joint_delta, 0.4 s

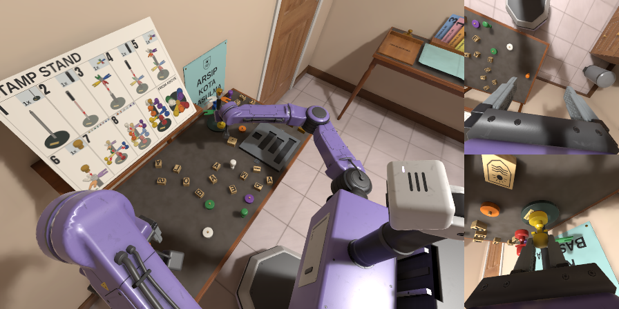R joints 97 57 84 85 -97 -100 113, 646 -452 879, 42 -52 -74, 78 62 0, 27. L joints 156 21 40 57 25 -147 78, 492 251 1197, 0 0 -100, 0 100 0, 94. Torso joints 597. Base. Camera 329 271 1673, 18 -55 -81, -91 -41 8

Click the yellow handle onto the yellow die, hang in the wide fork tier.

R498500499496496507496515 B500500500
